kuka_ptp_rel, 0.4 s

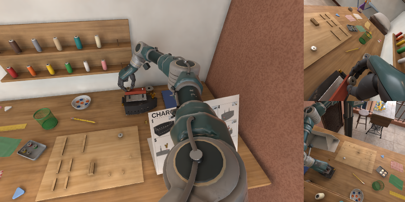R joints 66 66 -68 39 121 -77 -86, 529 -555 178, 0 0 -100, 64 77 0, 21, tips 15 29 125, 24 65 126, 7 66 126, -10 41 66, -21 40 59. Torso joints 779. Base. Head -60 45. Camera 95 -77 703, 36 -61 -71, -86 -51 0

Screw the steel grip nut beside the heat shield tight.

PTP_REL {A1 -0.92, A2 1.22, A3 0.17, A4 2.34, A5 0.32, A6 2.34, A7 3.06}
GRIP(3.3)
SET_thumb({thumb_x 1.1, thumb_y 13.0, thumb_z -4.4})
SET_index({index_x -1.8, index_y -7.3, index_z -2.9})
SET_middle({middle_x -1.1, middle_y -6.3, middle_z -3.0})
SET_ring({ring_x 0.0, ring_y 0.0, ring_z -4.3})
SET_little({little_x 0.6, little_y 0.0, little_z -3.5})
